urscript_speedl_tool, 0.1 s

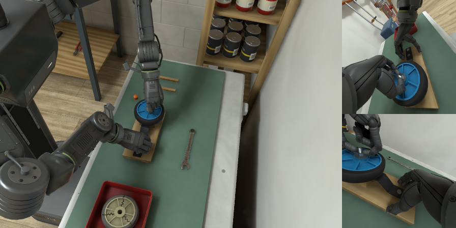R -72 839 521, 9 93 36, 97 -1 -22, 65, tips 13 1 105, 18 78 105, 4 78 105, -10 79 102, -23 80 90. L -35 787 627, 0 100 1, -21 -1 98, 2, tips 15 -28 89, 16 -50 92, 6 -36 56, -8 -34 51, -17 -34 45. Base. Camera 886, 4 79 61, 100 -5 0

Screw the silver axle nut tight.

speedl(in_tool([0.000, 0.000, 0.000, 0.00, 0.00, 0.00]), a=5) # right
rq_move(50) # right
set_thumb([0.000, 0.000, 0.000]) # right
set_index([0.000, 0.000, 0.000]) # right
set_middle([0.000, 0.000, 0.000]) # right
set_ring([0.000, 0.000, 0.000]) # right
set_little([0.000, 0.000, 0.000]) # right
speedl(in_tool([0.001, -0.006, 0.003, 0.01, 0.00, 1.87]), a=5) # left
rq_move(254) # left
set_thumb([0.000, 0.000, 0.000]) # left
set_index([0.000, 0.000, 0.000]) # left
set_middle([0.000, 0.000, 0.000]) # left
set_ring([0.000, 0.000, 0.000]) # left
set_little([0.000, 0.000, 0.000]) # left
set_base([0.000, 0.000, 0.00])
